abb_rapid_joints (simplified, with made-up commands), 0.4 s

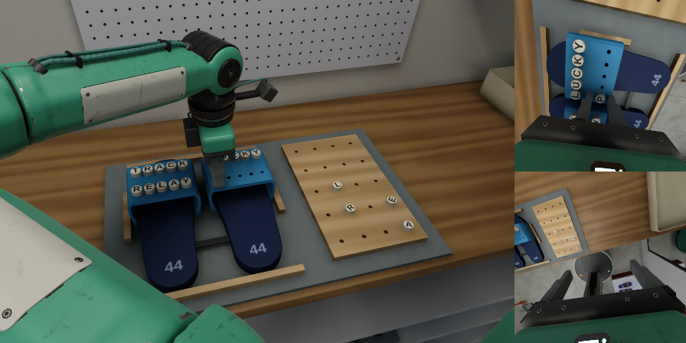R joints 124 42 -90 105 -59 105 -113, 488 -185 399, 0 0 -100, 0 -100 0, 110. L joints 100 54 -107 107 93 -79 -33, 564 286 94, 0 0 -100, -100 -9 0, 28. Torso joints 594. Camera 75 304 565, 71 -13 -69, -15 -99 3
T_ROB_R: MoveAbsJ [123.9,42.4,-90.2,105.0,-59.4,104.6,-113.4], v10, fine, tool0;
T_ROB_R: g_MoveTo 110.0;
T_ROB_L: MoveAbsJ [99.9,53.6,-107.3,106.6,93.1,-79.3,-32.8], v10, fine, tool0;
T_ROB_L: g_MoveTo 28.4;
Set_torso [594.0];

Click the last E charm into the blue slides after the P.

T_ROB_L: MoveAbsJ [100.4,53.6,-106.9,106.7,93.7,-80.1,-32.8], v10, fine, tool0;
T_ROB_L: g_MoveTo 28.2;
